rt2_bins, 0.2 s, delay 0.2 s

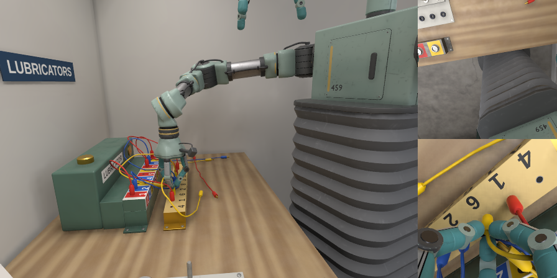R 544 -246 79, 0 0 -100, 100 0 0, 7, tips 0 -12 146, 10 5 146, -9 6 146. L 383 -22 519, 0 0 -100, 0 -100 0, 142, tips 0 82 147, 71 -41 147, -71 -41 147. Base. Camera 713 440 384, -39 -89 -23, -91 40 -3

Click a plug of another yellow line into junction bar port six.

0 128 128 128 128 128 128 203 128 128 128 129 129 128 128 128 128 128 128 128 128 128 128 0 128 128 128 128 128 128 128 128 128 128 128 128
